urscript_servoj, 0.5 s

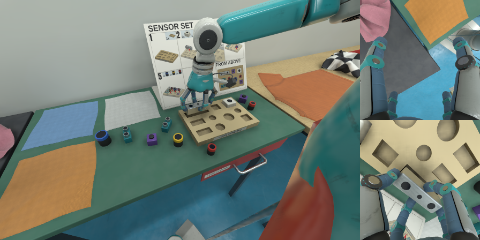R joints 31 63 -54 105 63 -74 -26, 383 -361 836, 1 0 -100, 33 94 1, 85, tips 0 -50 123, 17 0 123, 0 48 123, -17 0 123. L joints 78 59 -73 103 -88 85 -42, 459 233 1050, 0 -1 -100, -21 -98 1, 126, tips 0 73 123, 73 0 123, 0 -73 123, -73 0 123. Torso joints 539. Base. Head -42 44. Camera 137 -55 1137, 53 -48 -70, -67 -74 0
servoj([0.5408, 1.1043, -0.9481, 1.8259, 1.0917, -1.2925, -0.4473]) # right
rq_move(83) # right
set_thumb([0.000, -0.050, 0.123]) # right
set_index([0.017, 0.000, 0.123]) # right
set_middle([0.000, 0.048, 0.123]) # right
set_ring([-0.017, 0.000, 0.123]) # right
servoj([1.3687, 1.0308, -1.2797, 1.8031, -1.5369, 1.4847, -0.7318]) # left
rq_move(0) # left
set_thumb([0.000, 0.073, 0.123]) # left
set_index([0.073, 0.000, 0.123]) # left
set_middle([0.000, -0.073, 0.123]) # left
set_ring([-0.073, 0.000, 0.123]) # left
set_torso([0.539])
set_base([0.000, 0.000, 0.0000])
set_head([-0.7345, 0.7684])

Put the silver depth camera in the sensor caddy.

servoj([0.5354, 1.0939, -0.9530, 1.8111, 1.0814, -1.2835, -0.4443]) # right
rq_move(113) # right
set_thumb([0.000, -0.037, 0.122]) # right
set_index([0.002, 0.001, 0.116]) # right
set_middle([0.000, 0.031, 0.121]) # right
set_ring([-0.003, 0.001, 0.116]) # right
set_head([-0.7324, 0.7682])
